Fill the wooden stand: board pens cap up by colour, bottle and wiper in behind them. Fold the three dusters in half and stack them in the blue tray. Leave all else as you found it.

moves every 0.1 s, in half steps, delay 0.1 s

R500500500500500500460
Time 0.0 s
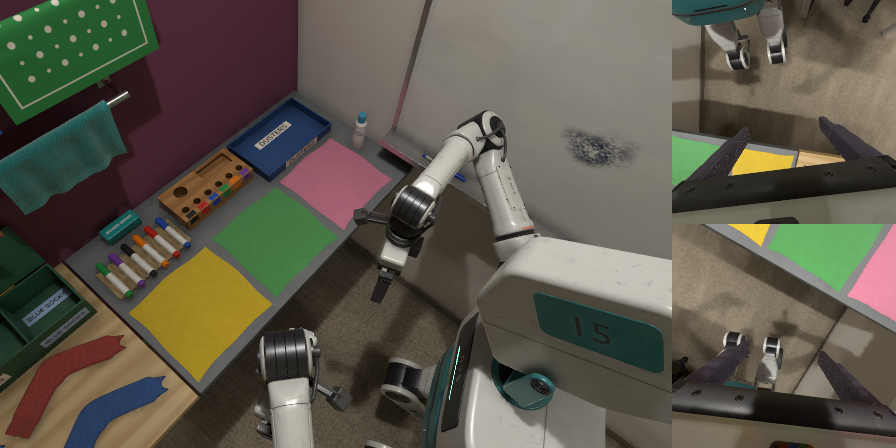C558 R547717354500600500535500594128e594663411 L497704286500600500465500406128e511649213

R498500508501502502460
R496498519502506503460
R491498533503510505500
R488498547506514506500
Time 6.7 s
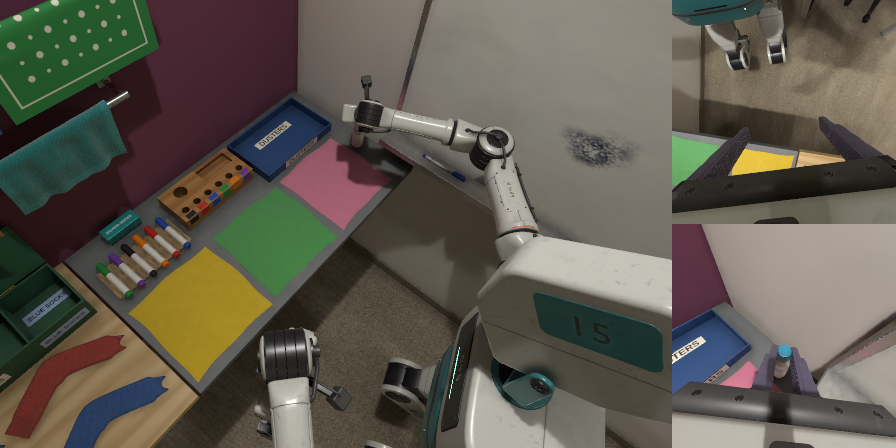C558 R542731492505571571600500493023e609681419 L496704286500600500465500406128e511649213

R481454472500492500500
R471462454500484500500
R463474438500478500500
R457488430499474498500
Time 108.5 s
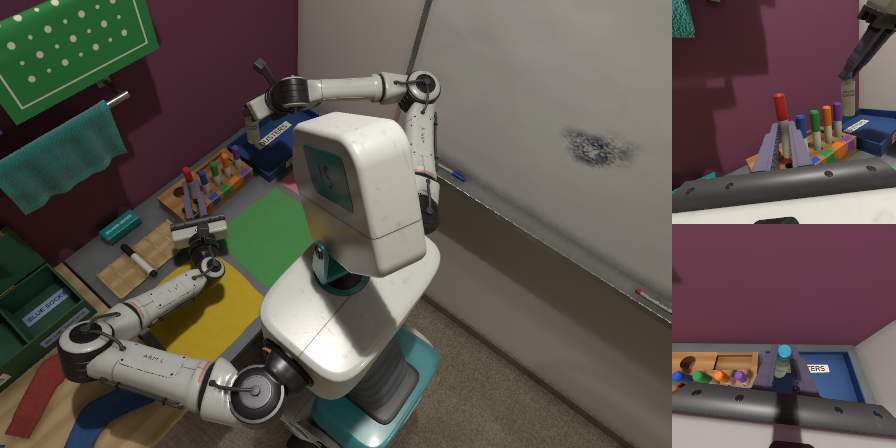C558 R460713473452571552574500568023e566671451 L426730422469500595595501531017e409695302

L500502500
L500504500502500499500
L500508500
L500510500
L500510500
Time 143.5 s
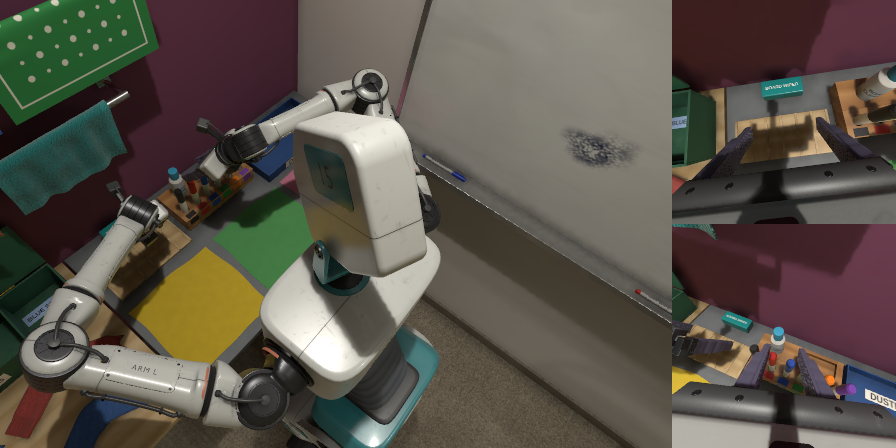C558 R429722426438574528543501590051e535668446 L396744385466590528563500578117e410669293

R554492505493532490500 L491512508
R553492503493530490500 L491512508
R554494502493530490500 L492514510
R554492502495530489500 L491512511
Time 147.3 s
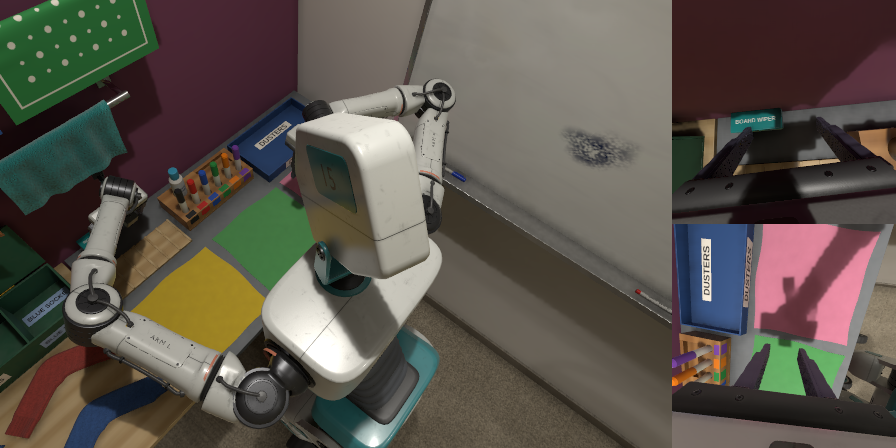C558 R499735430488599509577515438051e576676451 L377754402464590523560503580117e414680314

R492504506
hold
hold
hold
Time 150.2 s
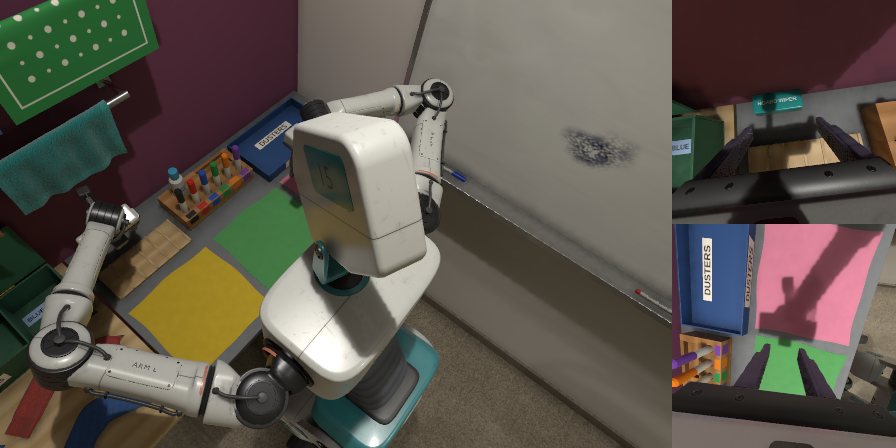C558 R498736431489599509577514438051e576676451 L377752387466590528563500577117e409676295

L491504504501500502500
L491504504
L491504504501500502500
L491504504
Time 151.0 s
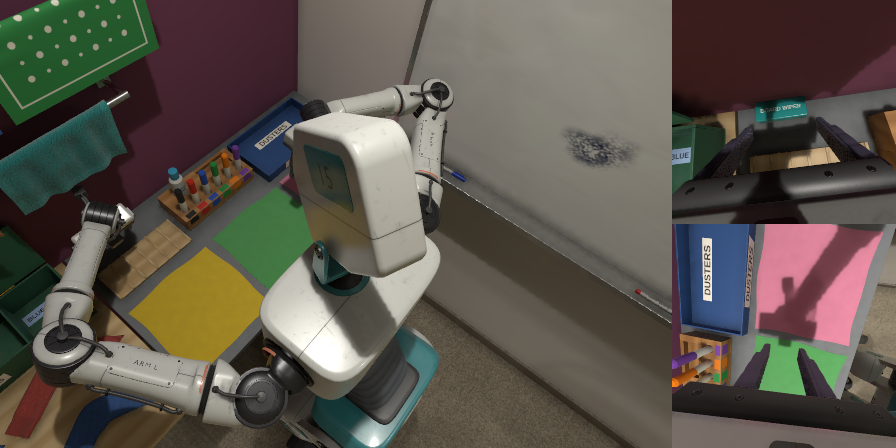C558 R498736431489599509577514438051e576676451 L373754389465589529563500577117e409678297

L491504504
L492504506
L490504507501500502500
L490502507
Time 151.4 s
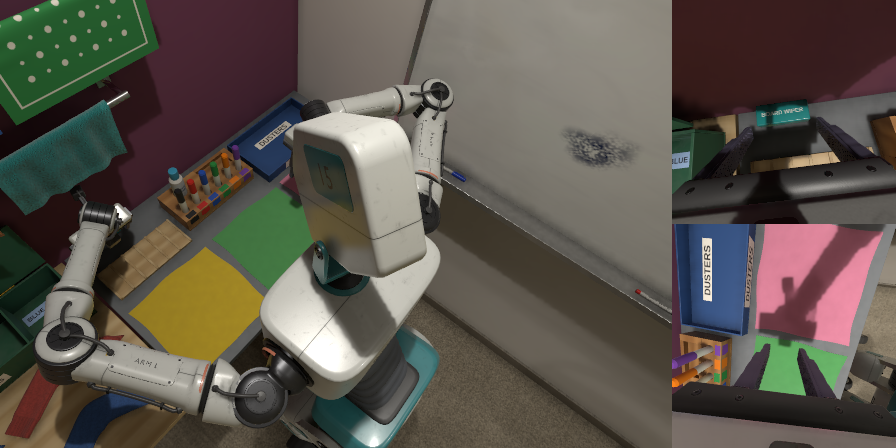C558 R498736431489599509577514438051e576676451 L371755390464589529563500578117e409679298

L492502506
L492502506
L490504507
L490504507
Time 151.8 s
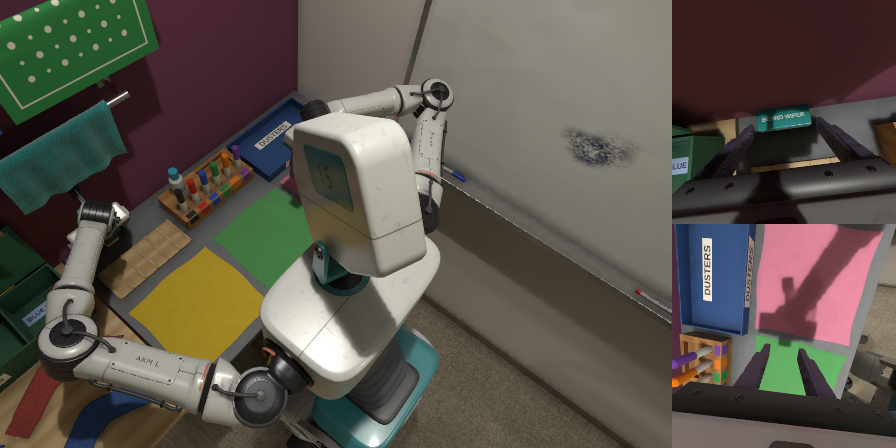C558 R498736431489599509577514438051e576676451 L369755392464588529563500578117e409680300

L493504507
L493502507
L492502506
L492502506
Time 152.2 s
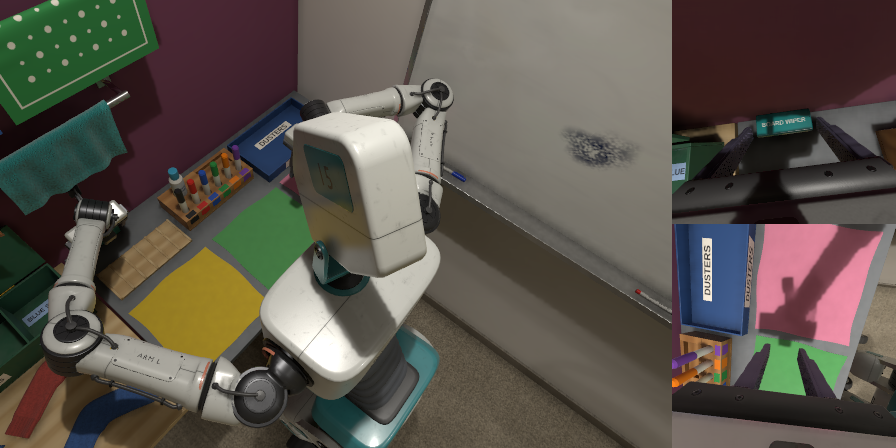C558 R498736431489599509577514438051e576676451 L367756393464588529563500577117e409681302

L490502507
L491502508
hold
hold
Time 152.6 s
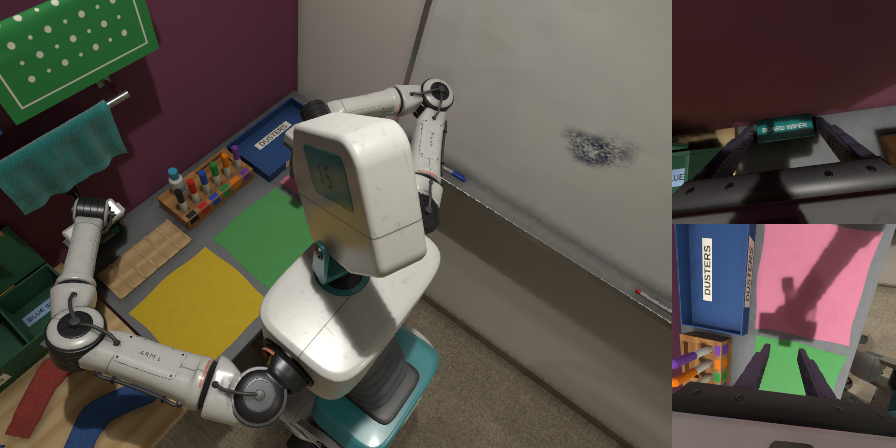C558 R498736431489599509577514438051e576676451 L365756395464588529563500577117e410682304

hold
L499500498500500500460
L500500500500500500460
L500500500500500500460
L500500500500500500460
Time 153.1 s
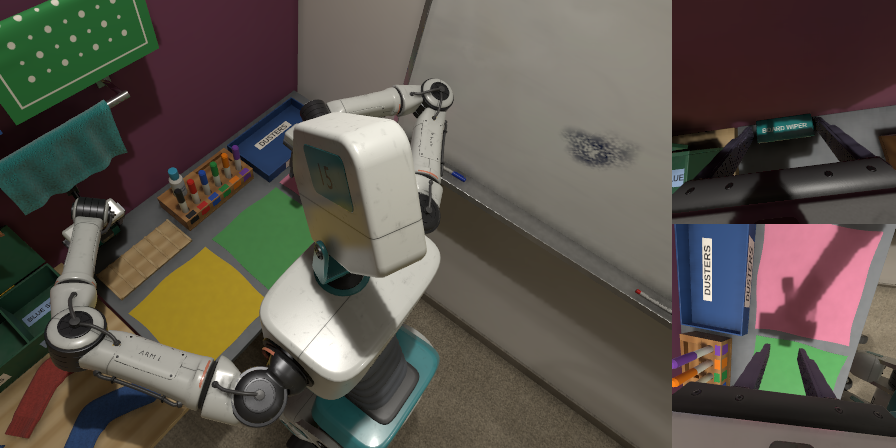C558 R498736431489599509577514438051e576676451 L365756395464588529563500577115e410682304

L500502500500500500490
L500502500500500500490
L500502500500500500490
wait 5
R495500496 L509490492
R488500493499500498500 L523478480
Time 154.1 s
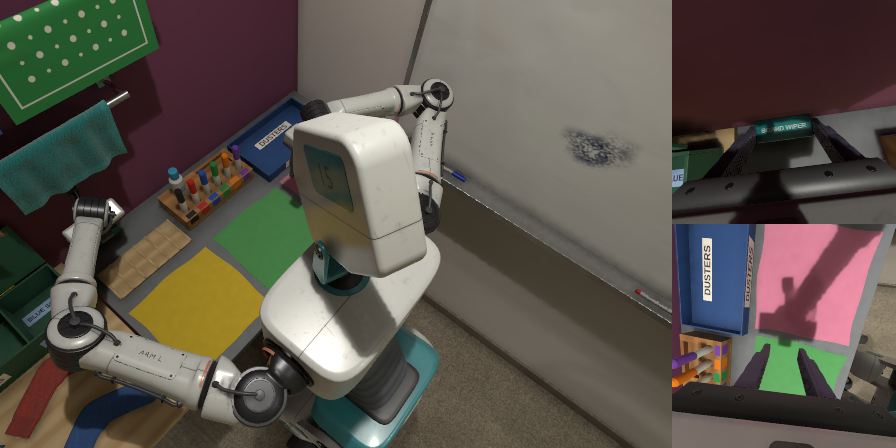C558 R498736431489599509577514438051e576676451 L365756394464588529563500577099e410682304

R482498488 L542474466
R478498486 L556478455e496466447
R477498484 L561480451
R475498485499500498500e468482500 L562476453
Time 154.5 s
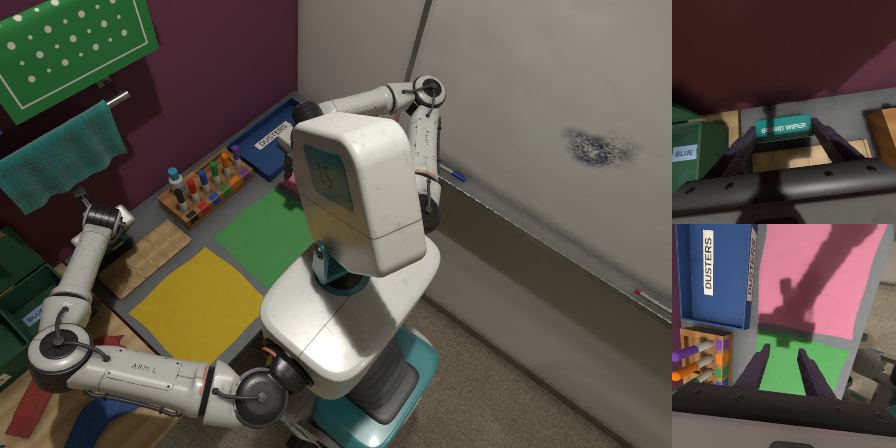C558 R494736428490599509577513438051e571674451 L375751386463588530563500577099e409676295

R475498485 L558464458
R474496484 L552448467
R476498482499500498500 L550438474
R475498485 L546434476
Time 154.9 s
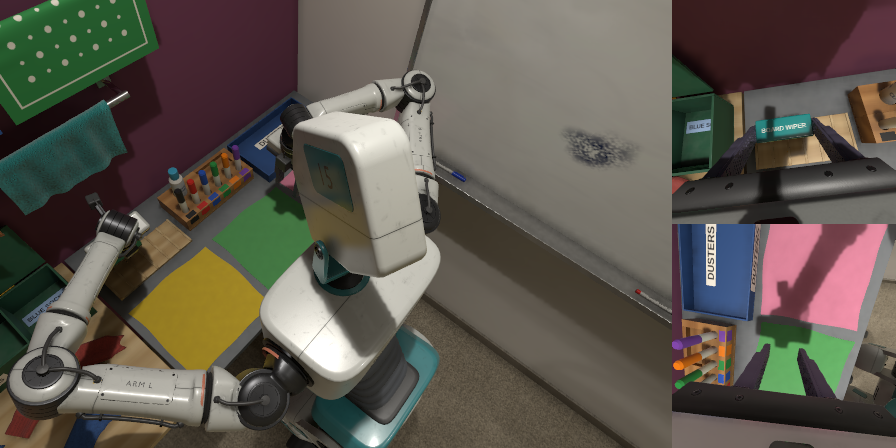C558 R488735424491599508577512438051e563671451 L388742378463588530563500577099e409671284

R475498485 L544432482500498500500
R477498484498500501500 L542430491500494500500e514462495
R479500487 L533434502500492500500e516460509
R482498488 L525442512501492502500
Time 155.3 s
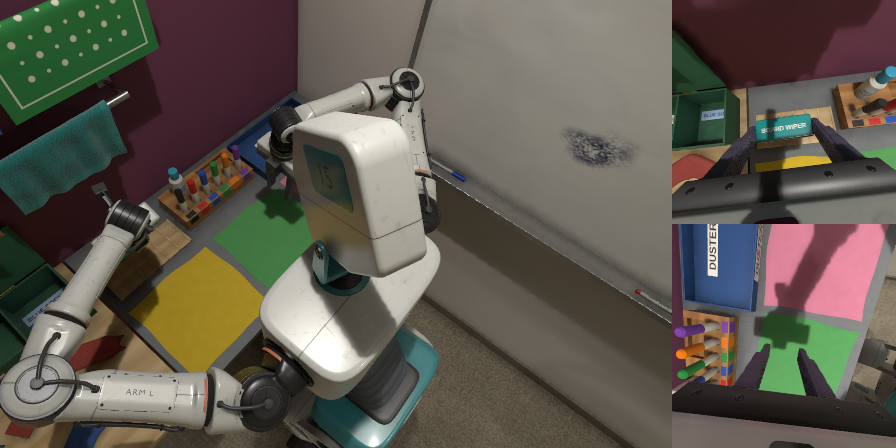C558 R483735421491599507577511437051e556670451 L397727374462588529561500579099e412663280

R485498488499500498500 L519450514502490503500
R487500492 L513458513502492503500
R491500497 L510470510501494502500
R493500497 L508478509
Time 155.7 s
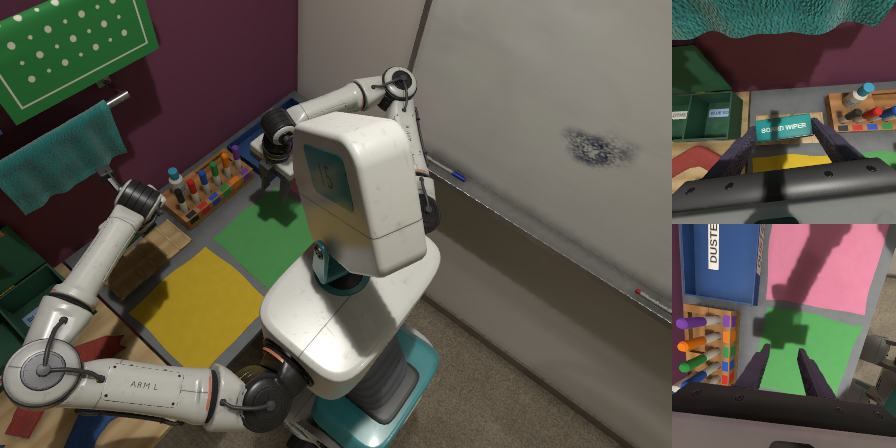C558 R480735419492599506577510437051e552669450 L401717377459587528556500583099e414657284

L505488504502498499500
R499500498
hold
hold
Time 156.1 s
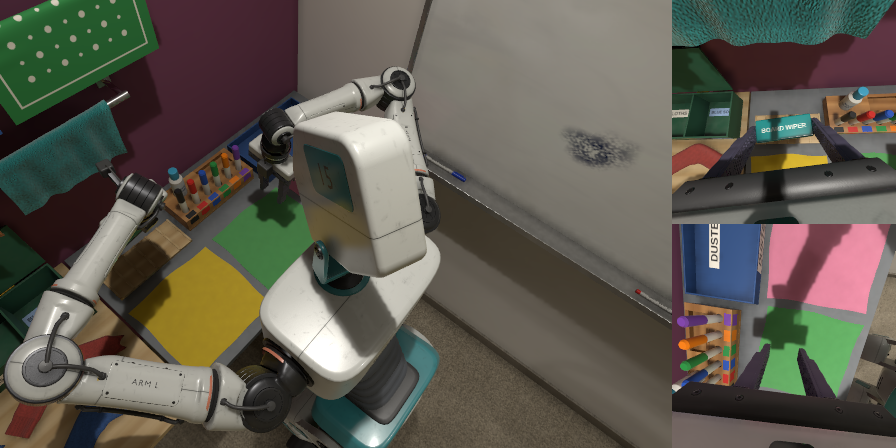C558 R479734419492599506577510437051e551669450 L402715378459587528555499584099e415656285

hold
hold
R502498499
R503498498
R503498498
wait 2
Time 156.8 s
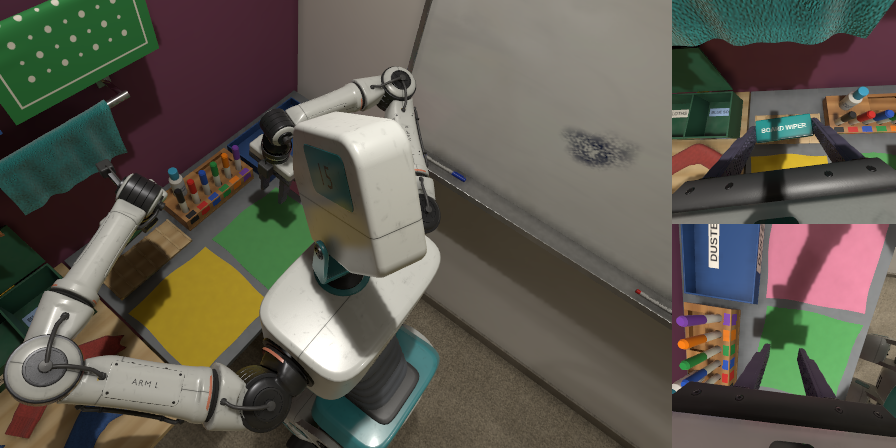C558 R480734418492599507577510437051e551669450 L402715378459587528555499584099e415656285

B500500499
B500500489
B500500472
R502500503 L502500503 B500500456
B500500447
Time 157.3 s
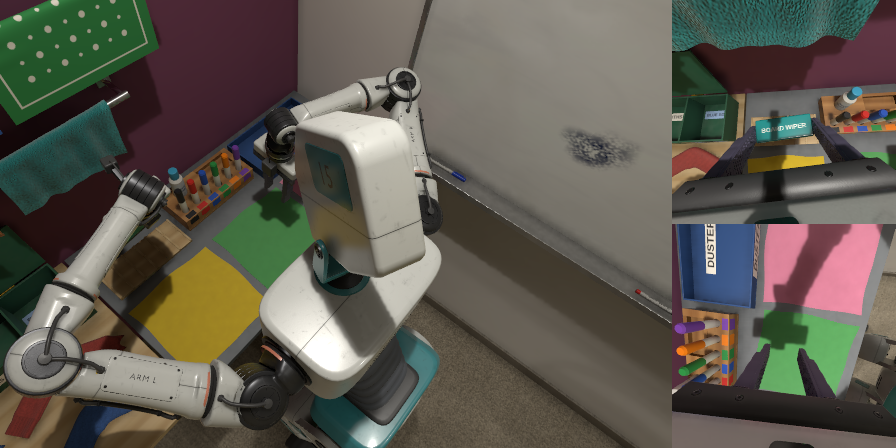C558 R483734420493599507575510434051e556668449 L404715383460587529558499582099e414656290

B500500447
L500498500 B500500457
B500500473
R499500498
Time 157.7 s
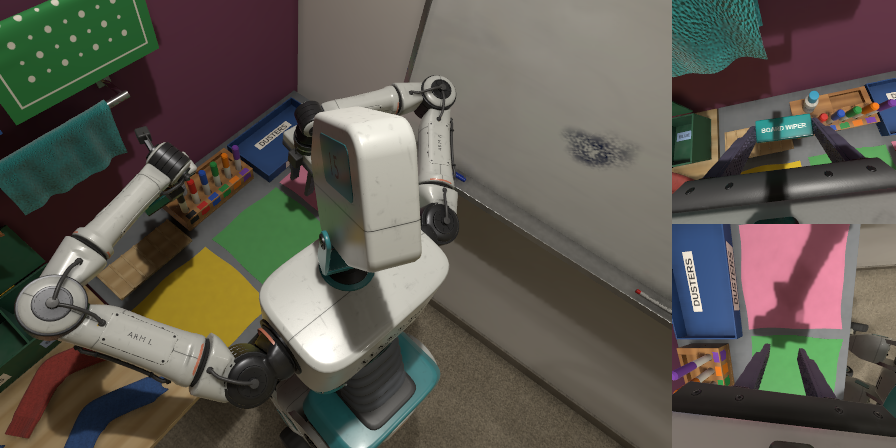C558 R500734427493599508564510424051e576669444 L415715402465587535570500572099e410656309

L496500498
hold
hold
hold
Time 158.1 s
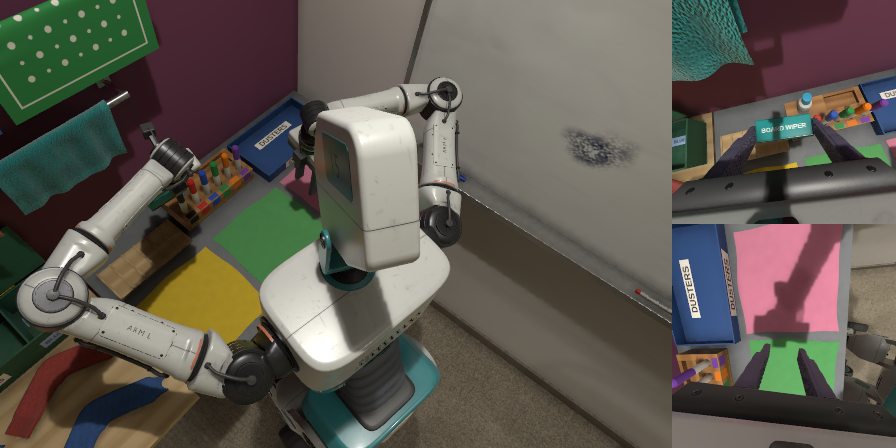C558 R501734427494599508563510423051e577669443 L416715403465587536571499571099e410656310

L509500513500498500500
L516500528
L528500544500496500500
L533500555500494500500
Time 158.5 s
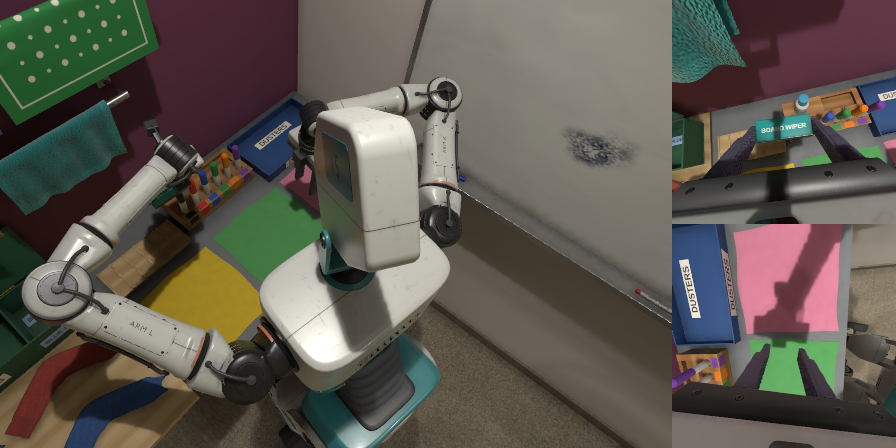C558 R501734427494599508562510423051e577669443 L418715406465587535570499571099e411655314

L536500560500494500500
L539502561500494500500
L539502561500494500500
L536500560500496500500
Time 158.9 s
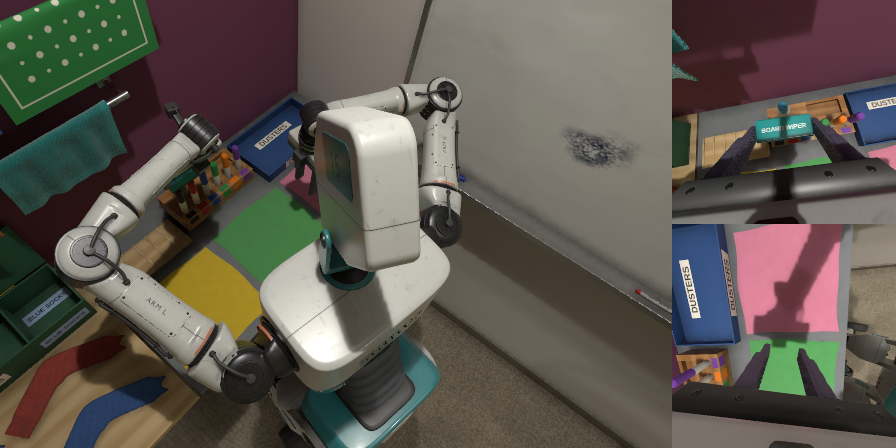C558 R501734427494599508562510423051e577669443 L425715418464587533567500574099e419654329

L530500562500496500500
L524500564500496500500
L516502566
L507502568501500497500
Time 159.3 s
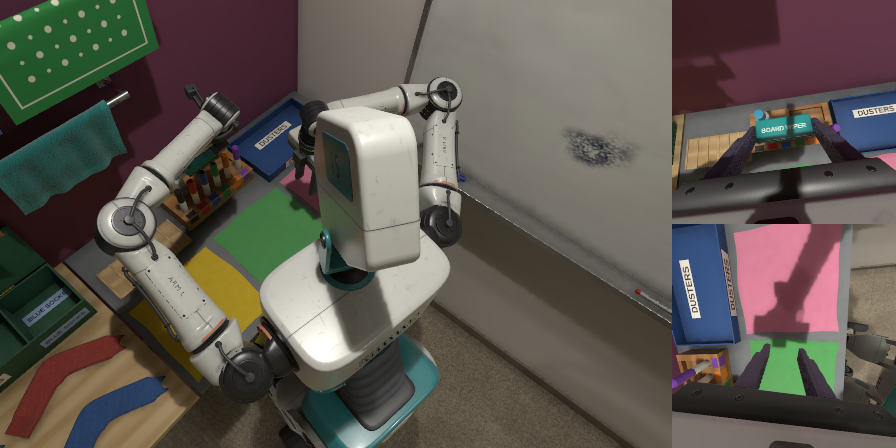C558 R501734427494599508562510423051e577668443 L433715433463588530563501577099e429656344

L500506565
L498512562501500497500
L496526548498500497500
L495542532497500495500
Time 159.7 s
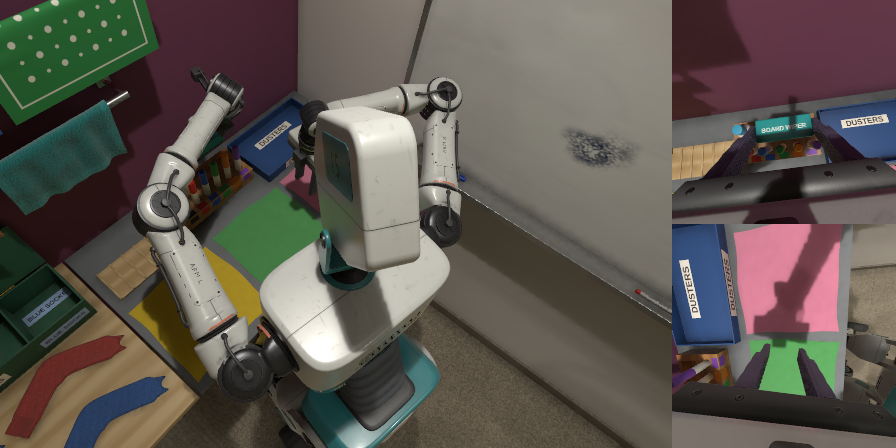C558 R501734427494599508562510423051e577669443 L434717447465589529563500578099e440662355

L495556518496500493500
L497564507494500492500
L497564502496500493500
L498556501
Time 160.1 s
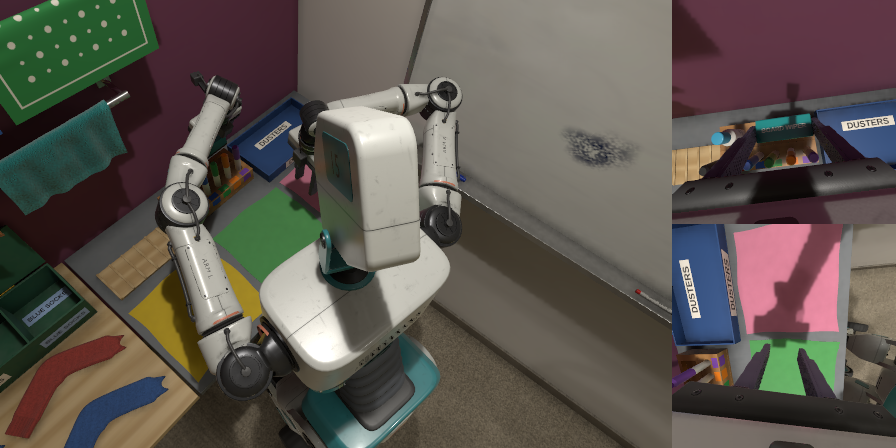C558 R501734427494599508562510423051e577669443 L433729452470592525563500578099e444671361

L500546500499500498500
L500538500
L498528501499500498500
L500520500
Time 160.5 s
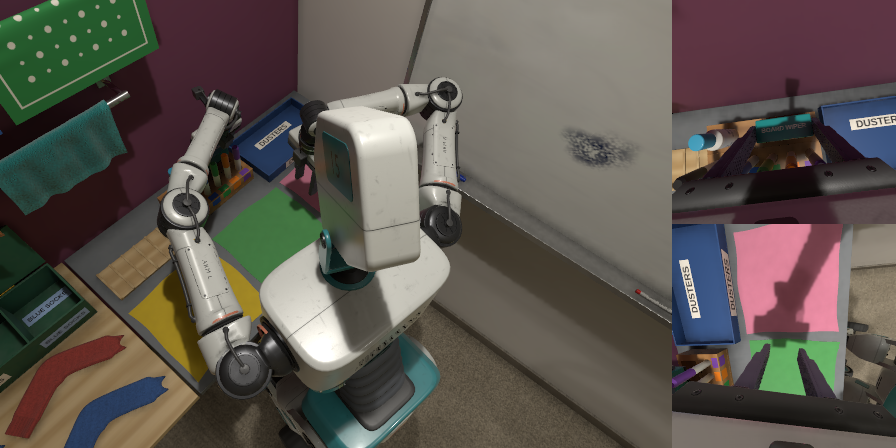C558 R501734427494599508562510423051e577669443 L433739452471593523563500578099e443676362

hold
hold
hold
L500500500
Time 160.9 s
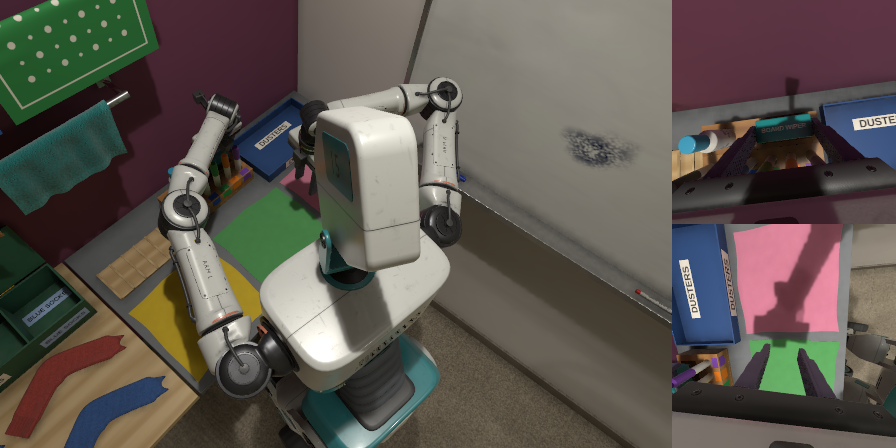C558 R501734427494599508562510423051e577669443 L433742452472593523563500578099e443677362

hold
L499502498
L499504498
L499506498
L500508500497500499500
L500508500
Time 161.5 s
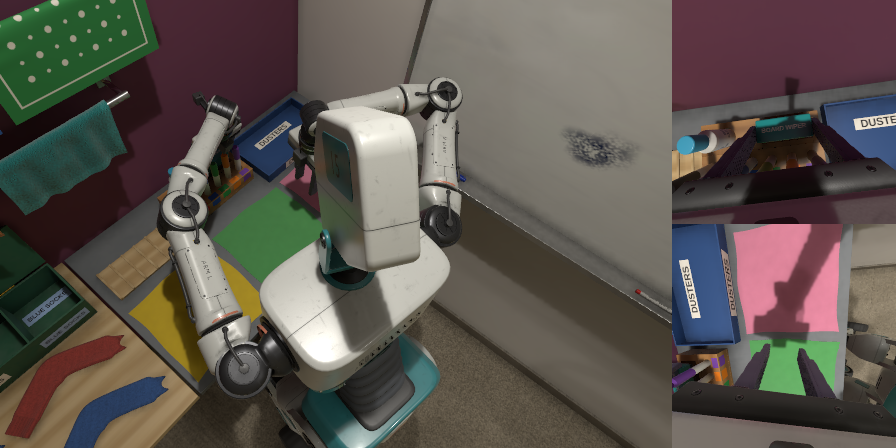C558 R501734427494599508562510423051e577669443 L433743452472593523563500578099e442678362

L502508499500500500500
L500506500
L500506500
L500506500
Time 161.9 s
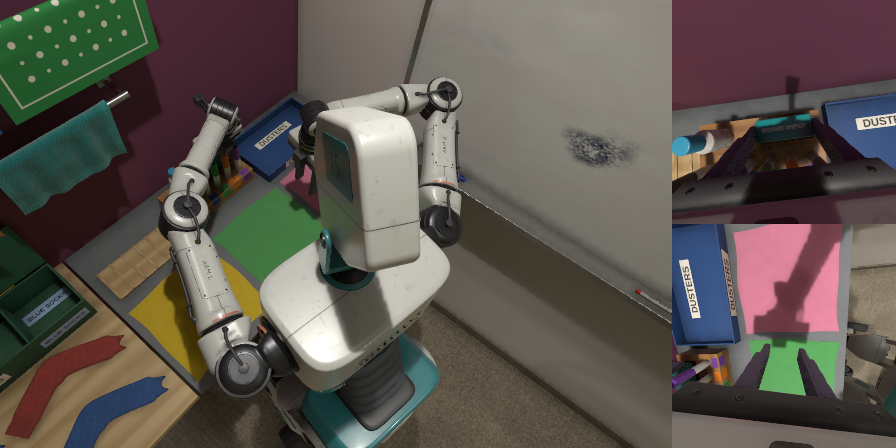C558 R501734427494599508562510423051e577669443 L433745452472593522563500578099e443679362

L500508500
L500510500
L500500500500500500500
hold
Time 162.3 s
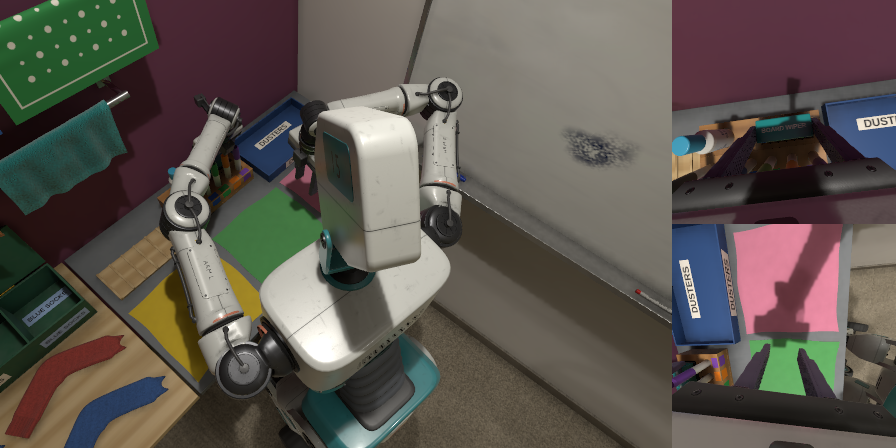C558 R501734427494599508562510423051e577669443 L433745452471593522563501578099e443679362

L498500501501500497500
hold
hold
hold
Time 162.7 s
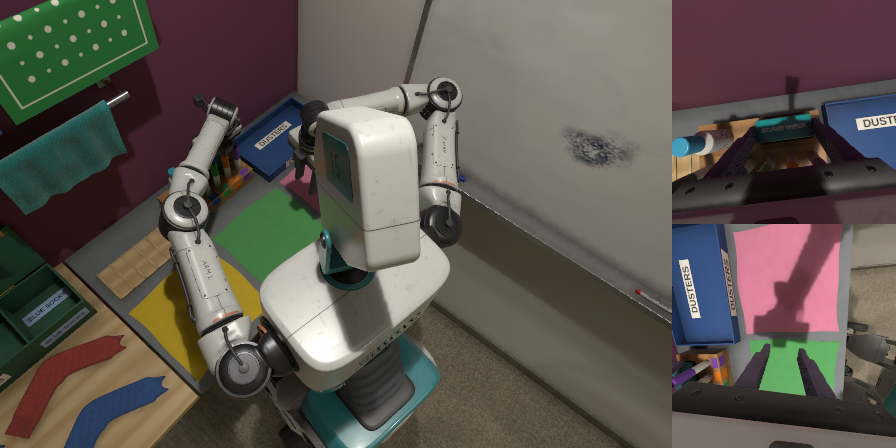C558 R501734427494599508562510423051e577669443 L432745452472593522563500578099e443679362

hold
L502502499
hold
L500504500
L500504500
L500504500
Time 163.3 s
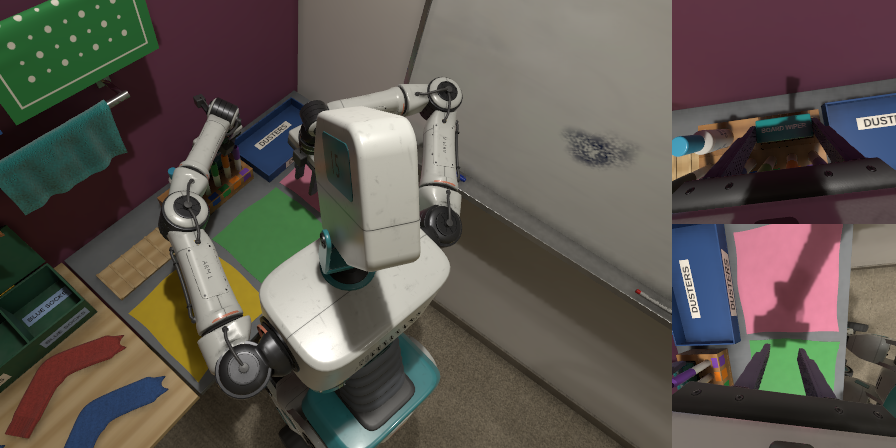C558 R501734427494599508562510423051e577669443 L433746452472593522563500578099e443679362

L500502500
hold
hold
L500500500
hold
hold
L500500500500500500513
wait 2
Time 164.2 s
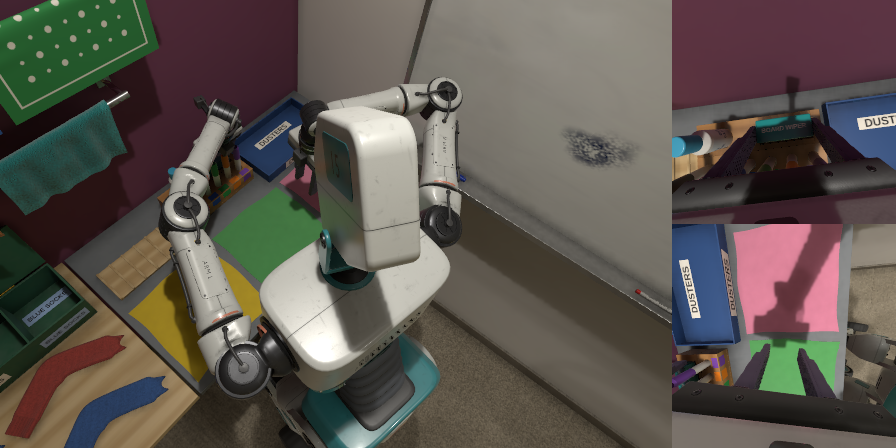C558 R501734427494599508562510423051e577669443 L433746452472593522563500578099e443679362

hold
hold
hold
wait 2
L502480499
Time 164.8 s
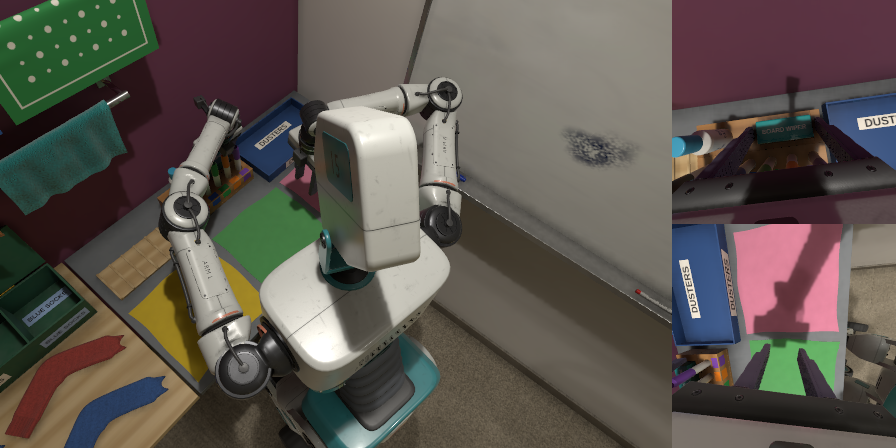C558 R501734427494599508562510423051e577669443 L433746452472593522563500578112e443679362

L505456497
L509430492505500504500
L514414488508500509500
L513410484508502509500
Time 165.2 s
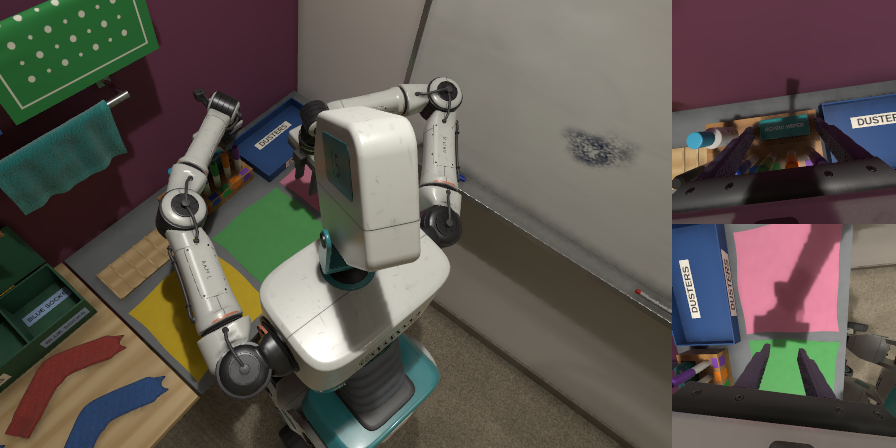C558 R501734427494599508562510423051e577669443 L434737451471593524563500578112e442674361

L512418475506504508500
L509444453503510505500
L504468432500516500500
L499488416495520496500
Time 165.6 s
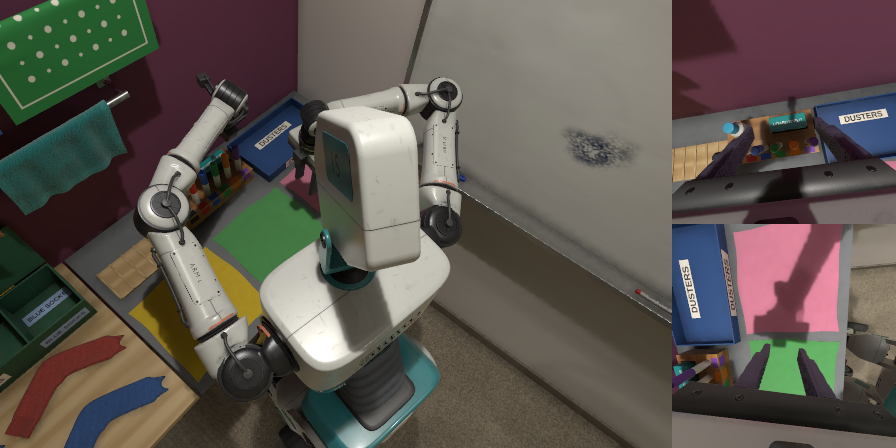C558 R501734427494599508562510423051e577669443 L437720445466589530566500575112e436662353

L499500406490524492500
L499504402490526492500
L499504402490524492500
L497506406488526493500
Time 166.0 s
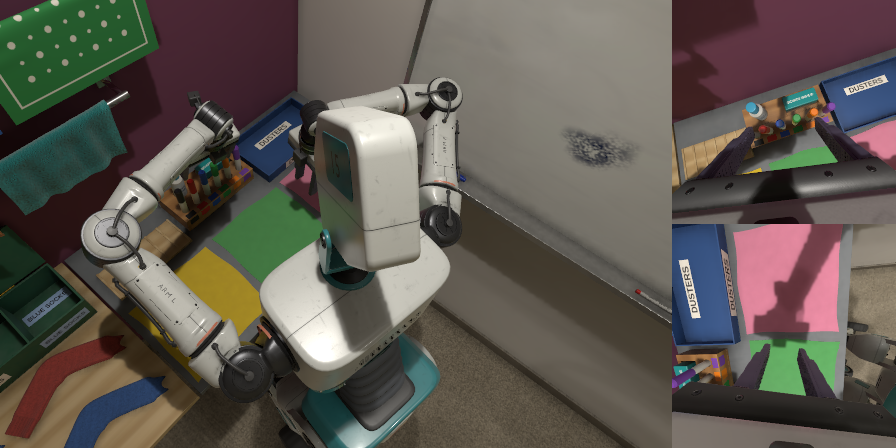C558 R501734427494599508562510423051e577669443 L436718427473591532577500564112e420658336

L496510409488528493500
L492516414488528496500
R499500498 L489522420488530496500e470514434
R493502490 L489526423486532497500
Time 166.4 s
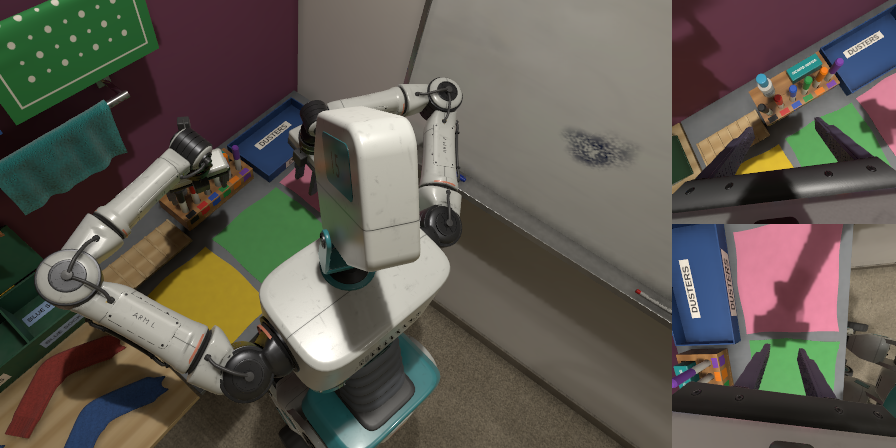C558 R501734427494599508562510423051e577669443 L435720405484594530589501545112e410661319

R484504480 L486524422487532499500
R475506466 L487524424487532499500
R464508454 L487524424487532499500
R456510443 L487524424487530499500
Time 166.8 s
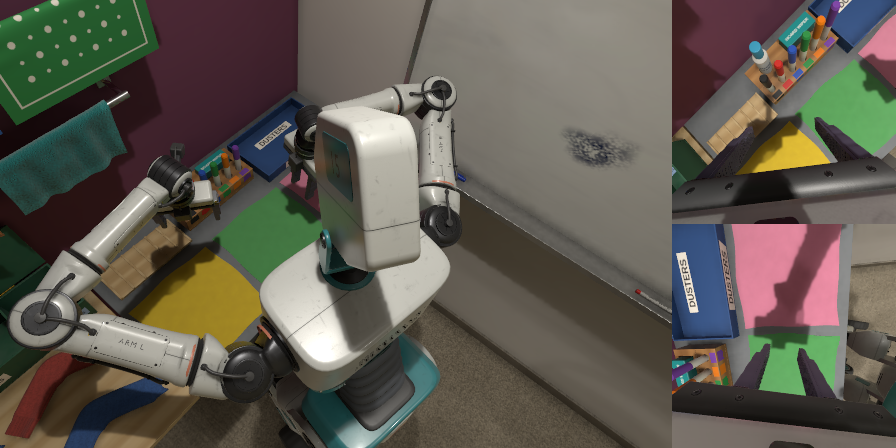C558 R498735423494599508562510423051e573668443 L432725388492597525598503521112e405665304

R450512433 L487524424489530498500
R446512428498498501500e418488483 L486524422490532500500
R445512429497494499500e419488477 L486524422488532501500
R445510429494492499500 L487522424487532499500
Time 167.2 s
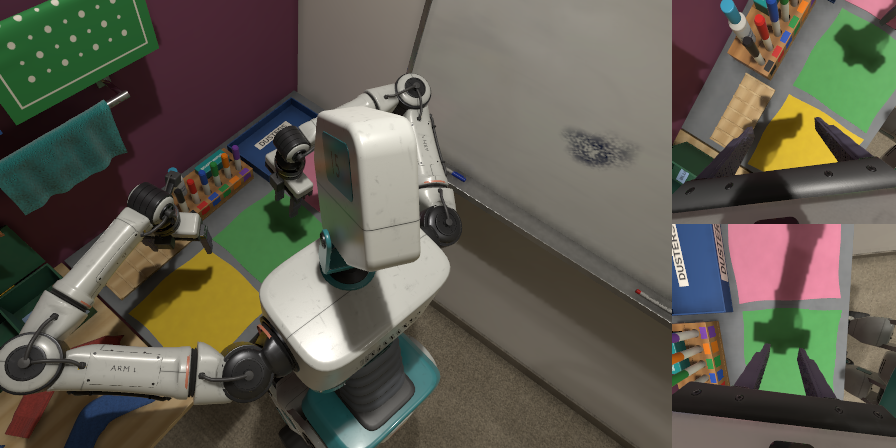C558 R487737408494600508563510423051e556665441 L429730371497598519600504496112e402672289

R445510429494490499500 L487522424487532499500
R445510429494488499500 L486522422488530501500
R445510429493490500500 L486522422490530500500
R445508429493490500500 L488522426492532498500
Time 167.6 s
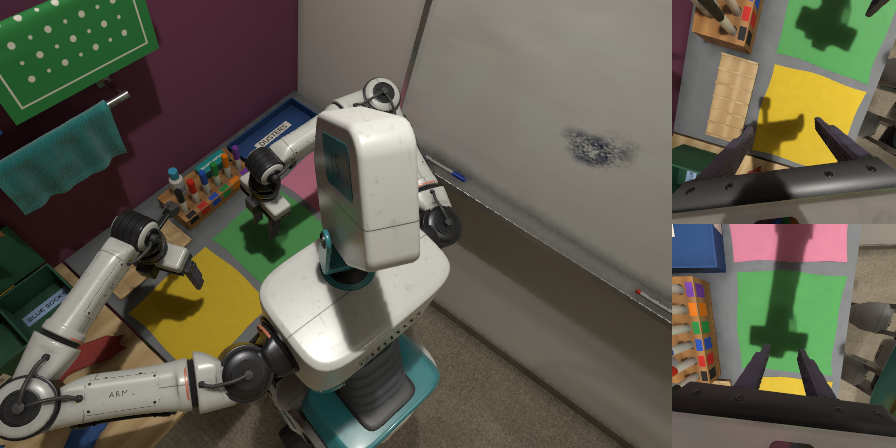C558 R475740392495600504569506428051e538666434 L426735353501599510596502472112e403678276

R443510427494488499500 L489524427493532500500
R443510427494488499500 L489524430497532499500
R447508432493490500500 L491522433499532498500
R457506444494492502500 L496518447500526500500
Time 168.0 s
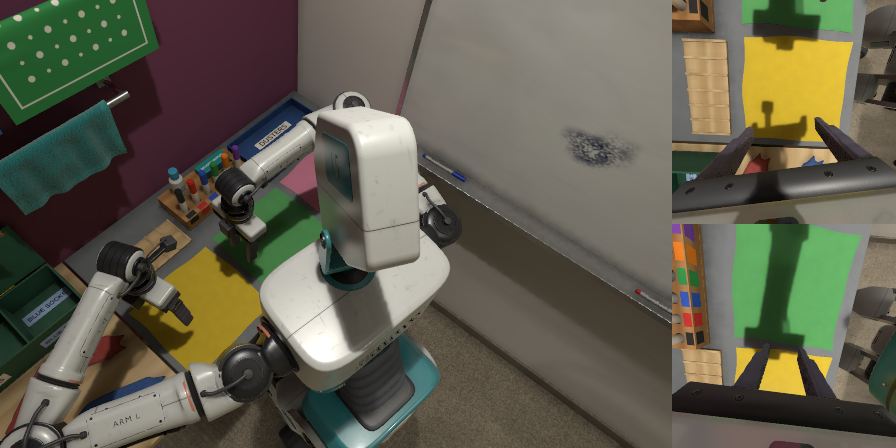C558 R462742376497600499574502433051e522668425 L424741337503600506586500449112e407685260

R469506461497494502500 L497512463500518500500
R484504480498496501500 L497506481500510500500
hold
hold
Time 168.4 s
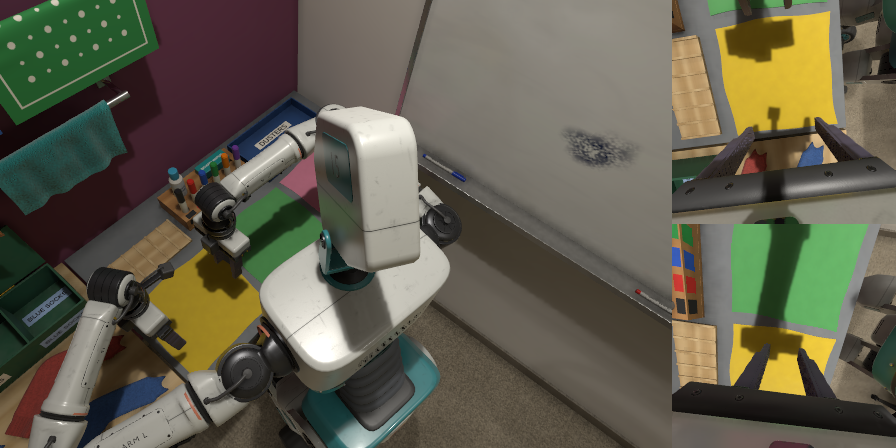C558 R455743367497600496578500437051e514671418 L423744328505600506577500437112e412690251

hold
R500514500 L500516500500500500460
R498530501 L500530500500500500460
R500538500 L502536499498498501460
